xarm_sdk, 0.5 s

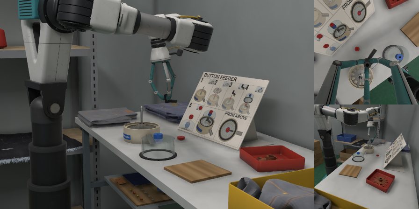R 530 32 194, 12 -10 -99, -98 -17 -10, 15, tips 0 -13 198, 13 8 199, -11 7 199. Base. Camera -540 -1318 467, 59 79 -17, 80 -60 0
arm.set_servo_cartesian([529.8, 32.4, 194.0, -174.2, -7.0, -81.1])
arm.set_gripper_position(73)
arm.move_thumb(0.0, -13.3, 198.1)
arm.move_index(13.3, 7.5, 199.2)
arm.move_middle(-11.2, 7.0, 198.8)
base.move(0.0, 0.0, 0.0)

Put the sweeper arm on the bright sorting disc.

arm.set_servo_cartesian([488.3, 142.1, 183.4, -178.1, 0.3, -98.8])
arm.set_gripper_position(1)
arm.move_thumb(0.0, -0.4, 193.3)
arm.move_index(-7.9, -4.5, 190.1)
arm.move_middle(9.3, -2.6, 190.9)
base.move(0.0, 0.1, 0.0)
